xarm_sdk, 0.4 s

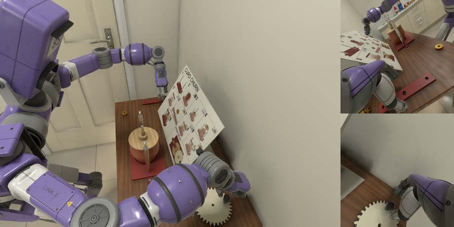R 693 -304 84, -3 0 -100, 100 1 -3, 45, tips 15 16 124, 23 77 125, 6 77 125, -10 40 66. L 562 325 53, -1 0 -100, -1 100 0, 67, tips 15 -6 124, 23 -87 125, 6 -88 125, -10 -40 66. Base. Camera 431 -579 740, 15 72 -68, 98 -21 0
right.set_servo_cartesian([693.1, -303.6, 84.0, -178.1, 0.3, 90.6])
right.set_gripper_position(401)
right.move_thumb(14.6, 16.5, 124.1)
right.move_index(23.3, 76.7, 125.3)
right.move_middle(6.4, 76.9, 125.3)
right.move_ring(-9.9, 40.2, 66.0)
left.set_servo_cartesian([561.9, 324.9, 53.1, 179.8, -0.4, -179.6])
left.set_gripper_position(592)
left.move_thumb(15.1, -5.6, 124.3)
left.move_index(23.3, -87.0, 125.0)
left.move_middle(5.9, -88.1, 125.0)
left.move_ring(-9.8, -39.9, 66.5)
base.move(0.0, 0.0, 0.0)

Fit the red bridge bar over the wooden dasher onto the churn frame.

right.set_servo_cartesian([693.2, -303.4, 83.8, -178.1, 0.3, 90.6])
right.set_gripper_position(405)
right.move_thumb(14.6, 16.6, 124.2)
right.move_index(23.1, 76.6, 125.3)
right.move_middle(6.5, 77.0, 125.4)
right.move_ring(-9.9, 40.2, 66.1)
left.set_servo_cartesian([562.2, 325.2, 17.5, 180.1, 0.0, -179.1])
left.set_gripper_position(277)
left.move_thumb(15.2, -23.2, 124.3)
left.move_index(23.4, -66.6, 125.1)
left.move_middle(5.8, -67.9, 125.1)
left.move_ring(-9.7, -39.9, 66.4)
base.move(-0.1, 0.0, 0.0)
